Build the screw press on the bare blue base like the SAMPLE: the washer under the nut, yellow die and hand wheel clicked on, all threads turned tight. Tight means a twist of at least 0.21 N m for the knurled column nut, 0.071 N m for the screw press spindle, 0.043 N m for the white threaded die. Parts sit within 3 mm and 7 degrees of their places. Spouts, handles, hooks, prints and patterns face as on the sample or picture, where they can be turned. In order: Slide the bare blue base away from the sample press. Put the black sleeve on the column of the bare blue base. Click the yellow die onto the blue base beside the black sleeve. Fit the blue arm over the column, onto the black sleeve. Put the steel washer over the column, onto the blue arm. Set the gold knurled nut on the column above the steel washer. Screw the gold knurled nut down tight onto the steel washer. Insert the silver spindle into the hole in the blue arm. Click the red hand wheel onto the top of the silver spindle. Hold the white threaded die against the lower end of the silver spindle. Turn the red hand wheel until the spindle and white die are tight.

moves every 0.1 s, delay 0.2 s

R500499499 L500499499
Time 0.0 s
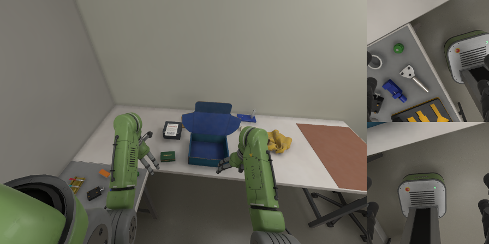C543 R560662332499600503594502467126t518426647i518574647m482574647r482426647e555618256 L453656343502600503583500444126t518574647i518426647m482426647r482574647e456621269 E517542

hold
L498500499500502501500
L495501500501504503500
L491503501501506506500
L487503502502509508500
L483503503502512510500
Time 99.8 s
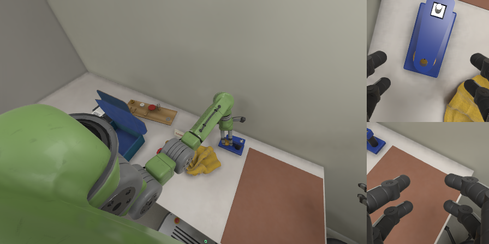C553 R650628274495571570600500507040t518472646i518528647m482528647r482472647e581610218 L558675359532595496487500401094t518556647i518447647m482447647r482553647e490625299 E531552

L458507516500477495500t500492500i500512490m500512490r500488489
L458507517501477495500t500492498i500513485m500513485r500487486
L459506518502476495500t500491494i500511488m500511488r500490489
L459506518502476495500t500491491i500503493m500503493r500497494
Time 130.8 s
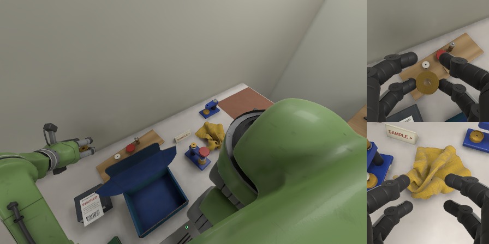C551 R571654361441571538554500584040t518472646i518528647m482528647r482472647e551618286 L410618313490571569599500514024t518520647i518480646m482479647r482521646e449619217 E460550

B500490498
Lm500509498 B501491498
Lr500492498 B501492499
B500494499
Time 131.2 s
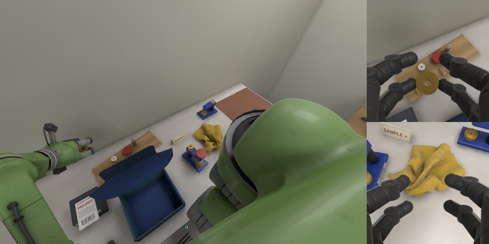C551 R571654361441571538554500584040t518472646i518528647m482528647r482472647e551618286 L410617313490571569599500514024t518520647i518480646m482479647r482521646e448619218 E460550

B500496499
B500497499
Lm500509497
hold
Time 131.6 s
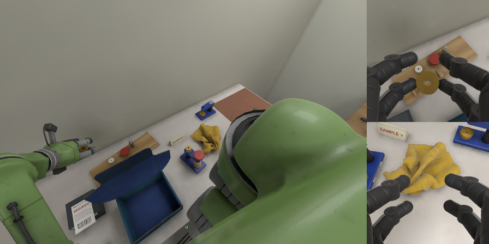C551 R571654360441571538554500584040t518472646i518528647m482528647r482472647e551618285 L410617313490571569599500514024t518520647i518480646m482479647r482521647e448619217 E460550

B500498500
Lm500509497r500491497 B500496500
B500495499
B500494499
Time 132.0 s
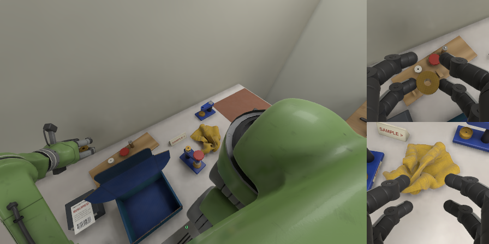C551 R571654361441571539554500584040t518472646i518528647m482528647r482472647e551618286 L410618313490571569599500514024t518520647i518480646m482479647r482521647e449619218 E460550

B500492498
Lr500490497 B501491498
B501491498
B500490499
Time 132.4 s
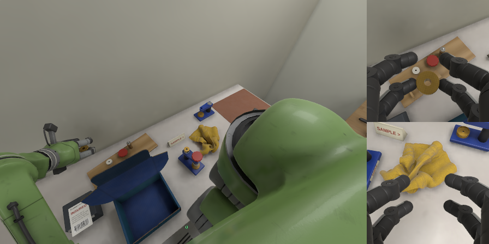C551 R571654361441571538554500584040t518472646i518528647m482528647r482472647e551618286 L410618313490571569599500514024t518520647i518480646m482479647r482521647e449619218 E460550

B500489498
B500489498
B500490498
B500491498
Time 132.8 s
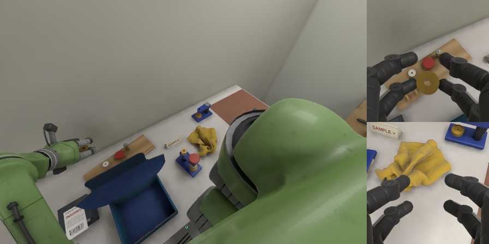C551 R571654361441571538554500584040t518472646i518528647m482528647r482472647e552618286 L410618313490571569599500514024t518520647i518480646m482479647r482521647e449619218 E460550

B501492498
B501493499
B500494499
Lm500510496r500489497 B500495499
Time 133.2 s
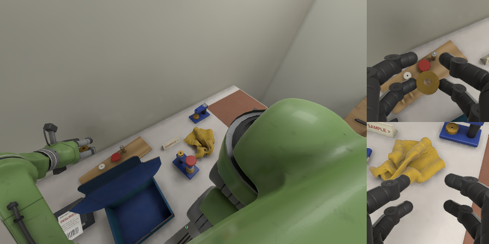C551 R571654361441571538554500584040t518472646i518528647m482528647r482472647e551618286 L410617313490571569599500514024t518520647i518480646m482479647r482521647e448619217 E460550

B500497499
hold
B500499500
B500498500
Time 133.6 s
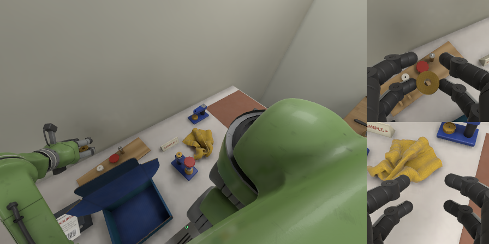C551 R571654361441571538554500584040t518472646i518528647m482528647r482472647e551618286 L410617313490571569599500514024t518520647i518480646m482480646r482521647e448619217 E460550

B500496500
Lm500510497 B500495499
B500493499
B500492498
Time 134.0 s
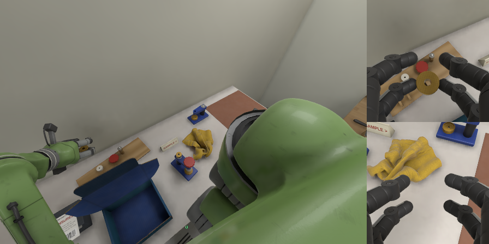C551 R571653361441571539554500584040t518472646i518528647m482528647r482472647e552618286 L410618313490571569599500514024t518520647i518480646m482480646r482521647e449619218 E460550

B501491498
Lr500488496 B501491498
B500490499
Lm500510498 B500490498
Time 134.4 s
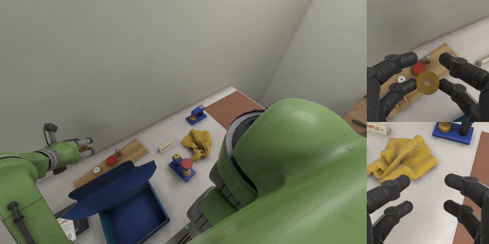C551 R571654361441571538554500584040t518472646i518528647m482528647r482472647e551618286 L410617313490571569599500514024t518520647i518480646m482480646r482521647e448619218 E460550

B500490498
B500490498
B500490498
B501491498
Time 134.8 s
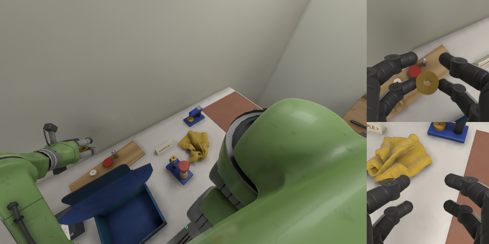C551 R571654361441571538554500584040t518472646i518528647m482528647r482472647e551618286 L410618313490571569599500514024t518520647i518480646m482479647r482520646e449619217 E460550

Lm500511496 B501493499
B500494499
B500495499
hold
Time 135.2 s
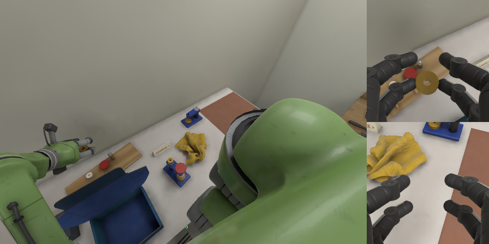C551 R571654361441571538554500584040t518472646i518528647m482528647r482472647e551618286 L410617313490571569599500514024t518520647i518480646m482479647r482520647e448619217 E460550

Lm500511496 B500499500
B500499500
B500498500
Lm500512496 B500496499
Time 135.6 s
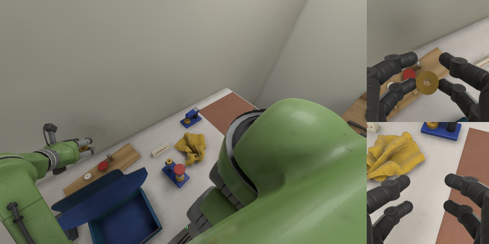C551 R571654361441571538554500584040t518472646i518528647m482528647r482472647e551618286 L410617313490571569599500514024t518520647i518480646m482479647r482520647e448619217 E460550

B500495499
B500493499
B500492499
B500491498
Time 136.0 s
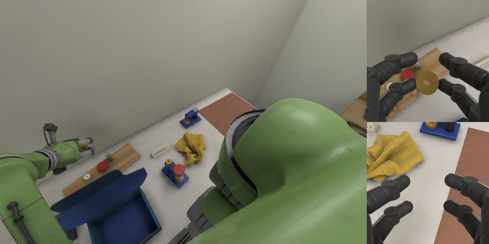C551 R571654361441571539554500584040t518472646i518528647m482528647r482472647e551618286 L410618313490571569599500514024t518520647i518480646m482479647r482520647e449619218 E460550

B501490498
B501490498
B500490498
B500490498
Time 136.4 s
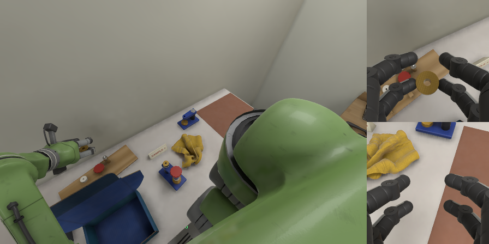C551 R571654361441571539554500584040t518472646i518528647m482528647r482472647e551618286 L410617313490571569599500514024t518520647i518480646m482479647r482520647e448619218 E460550

B500490498
B500491498
Lm500513496 B500492499
B501492499
